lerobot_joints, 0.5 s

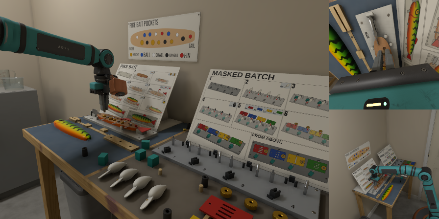R joints 38 14 86 0 80 98, 642 -458 68, 0 0 -100, 69 -73 0, 9. Base. Camera -267 -637 300, 96 -11 -26, -11 -99 3
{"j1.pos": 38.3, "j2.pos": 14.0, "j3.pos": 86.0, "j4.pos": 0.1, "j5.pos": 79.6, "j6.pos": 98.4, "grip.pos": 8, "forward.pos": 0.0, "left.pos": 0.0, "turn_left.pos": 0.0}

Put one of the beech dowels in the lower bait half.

{"j1.pos": 38.2, "j2.pos": 14.4, "j3.pos": 86.7, "j4.pos": 0.1, "j5.pos": 78.7, "j6.pos": 98.4, "grip.pos": 0, "forward.pos": 0.0, "left.pos": -0.2, "turn_left.pos": 0.0}
